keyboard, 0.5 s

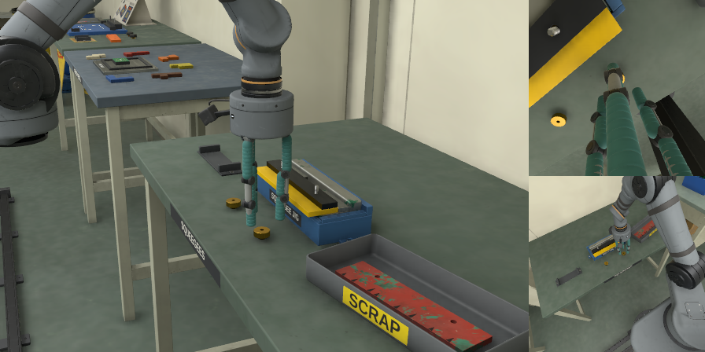R -4 417 965, 0 100 0, 46 0 -89, 46. Base. Camera 467, 0 35 94, 100 0 0

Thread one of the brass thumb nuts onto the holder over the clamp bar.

> f3 q1
